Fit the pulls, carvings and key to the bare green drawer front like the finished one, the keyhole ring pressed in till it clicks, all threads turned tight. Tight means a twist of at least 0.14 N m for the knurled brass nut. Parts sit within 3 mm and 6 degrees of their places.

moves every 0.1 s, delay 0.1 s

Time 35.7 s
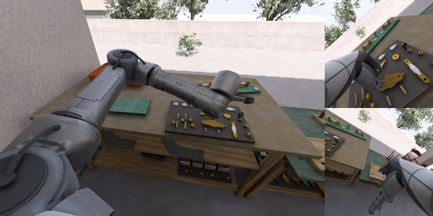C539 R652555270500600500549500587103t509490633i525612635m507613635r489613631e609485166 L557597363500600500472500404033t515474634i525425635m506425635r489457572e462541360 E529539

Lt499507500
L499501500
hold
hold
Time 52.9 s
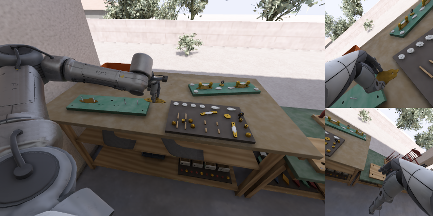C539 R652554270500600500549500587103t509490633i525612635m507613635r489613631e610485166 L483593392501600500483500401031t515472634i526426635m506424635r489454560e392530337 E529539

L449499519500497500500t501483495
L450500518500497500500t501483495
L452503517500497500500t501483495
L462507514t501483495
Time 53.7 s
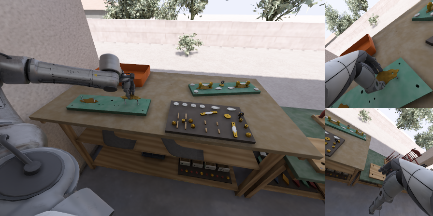C539 R652554270500600500549500587103t509490633i525612635m507613635r489613631e610485166 L453598404501600500489500401031t515472634i526426635m506424635r489454560e380528324 E529539

L500502499t501483496
Lt501483495
Lt501483495
Lt501483495
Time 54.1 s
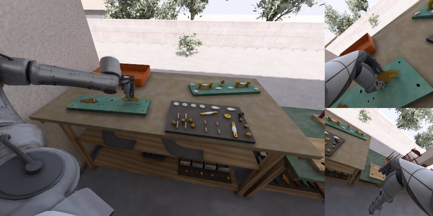C539 R652554270500600500549500587103t509490633i525612635m507613635r489613631e610485166 L453599404501600500489500401031t515472634i526426635m506424635r489454560e380528324 E529539

Lt501483495
Lt501483495
Lt501483495
Lt501483495
L501499498t501483495
Lt501483495
Lt501483495
L500498499t501483496
Lt501483496
Lt501483495
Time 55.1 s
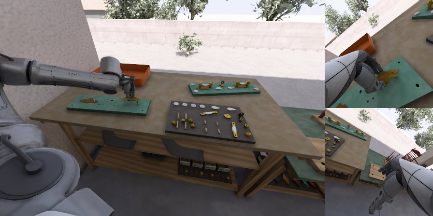C539 R652554270500600500549500587103t509490633i525612635m507613635r489613631e610485166 L453599403501600500489500401031t515472634i526426635m506424635r489454560e380528325 E529539

Lt501483495
Lt501483495
Lt501483495
Lt501483495
L500499499t501483495
Lt501483495
L501500499t501483495
Lt501483495
L500501499t501483495
L499502499t501483496
L500503499t501483496
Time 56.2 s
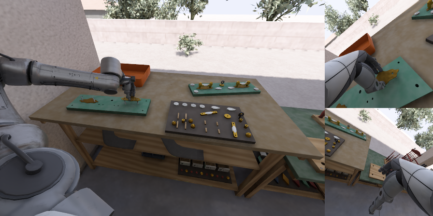C539 R652554270500600500549500587103t509490633i525612635m507613635r489613631e610485166 L453600403501600500489500401031t515472634i526426635m506424635r489454560e380528325 E529539

L500504499t501483495
L500504499t501483495
L500504499t501483495
L500504499t501483495
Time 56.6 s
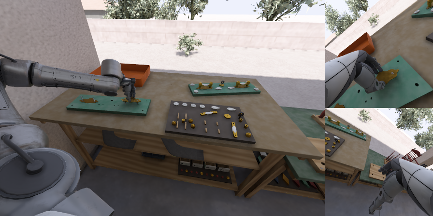C539 R652554270500600500549500587103t509490633i525612635m507613635r489613631e610485166 L453602403501600500489500401031t515472634i526426635m506424635r489454560e380529325 E529539

L500504499t501483495
L499504499t501483495
L499504499t501483495
L500504499t501483495
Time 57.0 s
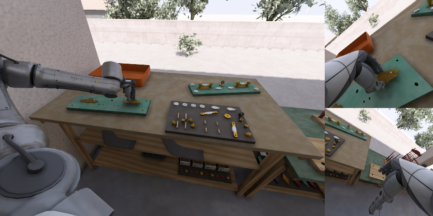C539 R652554270500600500549500587103t509490633i525612635m507613635r489613631e610485166 L453605403501600500489500401031t515472634i526426635m506424635r489454560e381530326 E529539

L500504499t501483495
L500504499t501483495
L500503499t501483496
L500503499t501483496
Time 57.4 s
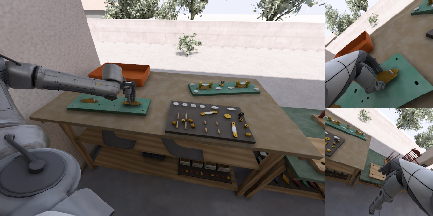C539 R652554270500600500549500587103t509490633i525612635m507613635r489613631e610485166 L453607403501600500489500401031t515472634i526426635m506424635r489454560e381531326 E529539

L500504499t501483495
L500504499t501483495
L500502499t501483495
Lt501483495
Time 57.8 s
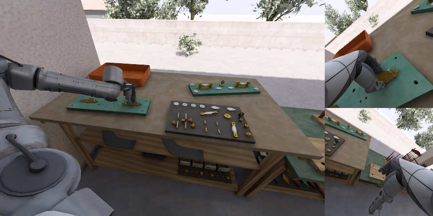C539 R652554270500600500549500587103t509490633i525612635m507613635r489613631e610485166 L453609403501600500489500401031t515472634i526426635m506424635r489454560e381532327 E529539

Lt501483495
Lt501483495
Lt501484496
Lt501489497i499504499m500505498r500501502
Lt500499499i500498499m500499499r500502506
Lt499506500i500494500m500496500r500502507
Lt499508500i500493500m501495500r500501506
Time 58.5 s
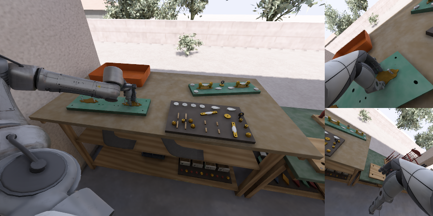C539 R652554270500600500549500587103t509490633i525612635m507613635r489613631e610485166 L453609403501600500489500401032t515472634i525425635m506423635r489456565e381532327 E529539

Li500495501r500501506
Lt500503500
Lr500500502
hold
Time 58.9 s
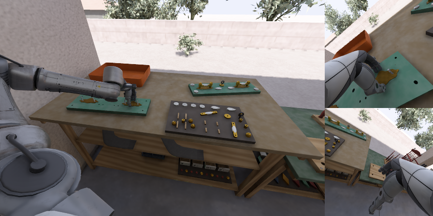C539 R652554270500600500549500587103t509490633i525612635m507613635r489613631e610485166 L453609403501600500489500401045t514480634i526419636m507419635r489457571e381532327 E529539

L500493499
L500485498
L505474497
L512466495500501500500
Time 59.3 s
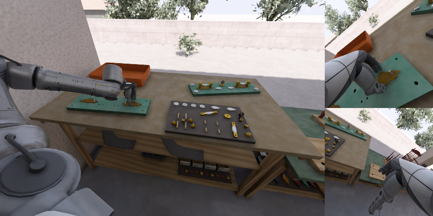C539 R652554270500600500549500587103t509490633i525612635m507613635r489613631e610485166 L454605403501600500489500401045t514480634i526419636m507419635r489457571e381530326 E529539

L526467491e509493508
L540476486e517498518
L549486484
L551494483
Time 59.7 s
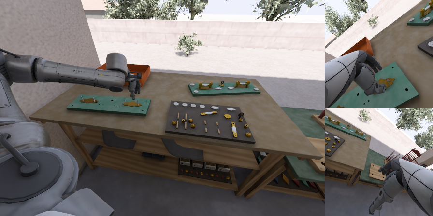C539 R652555270500600500549500587103t509490633i525612635m507613635r489613631e610485167 L467593399501600500489500401045t514480634i526419636m507419635r489457571e386529332 E529539

L551498482500501500500
L551499482
L551499482500501500500e539508529
L552499482e542506528
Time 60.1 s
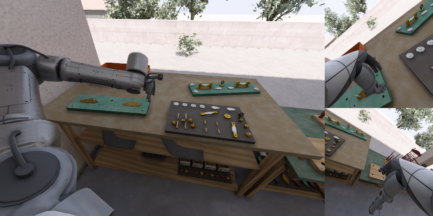C539 R652555270500600500549500587103t509490633i525612635m507613635r489613631e610485166 L489593392501600500488500401045t514480634i526419636m507419635r489457571e400533344 E529539

L551499482500501500500
L551499483
L550499483500501500500
L551499482e551504518
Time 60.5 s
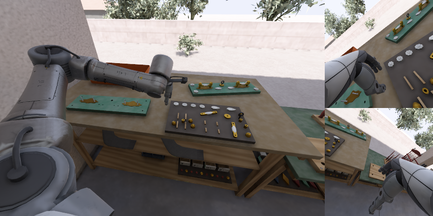C539 R652555270500600500549500587103t509490633i525612635m507613635r489613631e610485166 L511593385501600500487500401045t514480634i526419636m507419635r489457571e420537354 E529539

L551499482500501500500
L551498482
L550499482500501500500
L550500483
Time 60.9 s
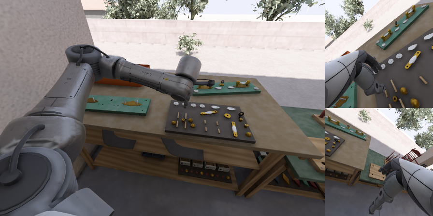C539 R652554270500600500549500587103t509490633i525612635m507613635r489613631e609485166 L533592377500600500486500401045t514480634i526419636m507419635r489457571e442538360 E529539

L550499483e554501502
L550499482500501499500
L550499483
L550499483
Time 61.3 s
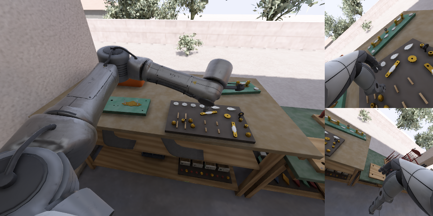C539 R652554270500600500549500587103t509490633i525612635m507613635r489613631e609485166 L555592370500600499485499401045t514480634i526419636m507419635r489457571e465539360 E529539

L550499483501501499500e553501489
L549499482e552501486
L549499482e551501483
L548500483500501500500
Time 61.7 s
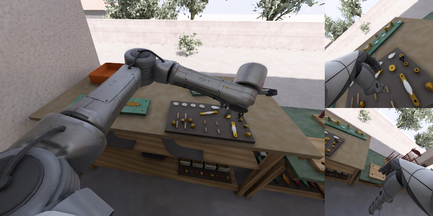C539 R652555270500600500549500587103t509490633i525612635m507613635r489613631e609485166 L577593362500600500484500401045t514480634i526419636m507419635r489457571e487539354 E529539

L543500486
L534503489
L518506494
L505509498
